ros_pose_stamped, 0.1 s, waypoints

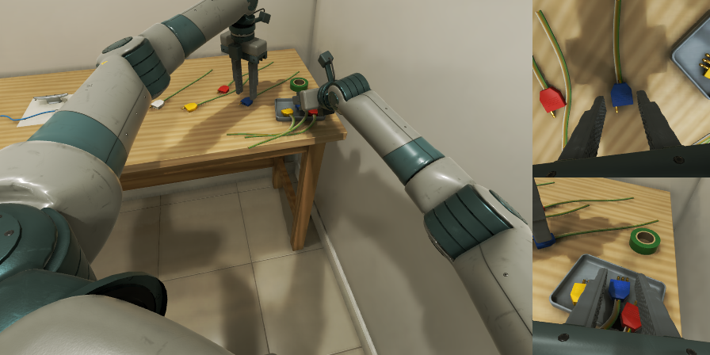R 794 342 47, 53 63 -56, 77 -64 0, 39. L 739 514 40, 0 0 -100, -6 -100 0, 44. Camera 123 46 524, 55 35 -76, 54 -84 0
right_pose: {position: {x: 0.7941, y: 0.3421, z: 0.0465}, orientation: {x: -0.800, y: -0.376, z: -0.425, w: 0.197}}
right_gripper: {position: 0.0393}
left_pose: {position: {x: 0.7393, y: 0.5142, z: 0.0396}, orientation: {x: 1.000, y: -0.028, z: 0.000, w: 0.001}}
left_gripper: {position: 0.0443}

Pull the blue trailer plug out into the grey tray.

right_pose: {position: {x: 0.7911, y: 0.3392, z: 0.0875}, orientation: {x: -0.801, y: -0.377, z: -0.422, w: 0.197}}
right_gripper: {position: 0.0387}
left_pose: {position: {x: 0.7393, y: 0.5211, z: 0.0823}, orientation: {x: 1.000, y: -0.028, z: 0.000, w: 0.000}}
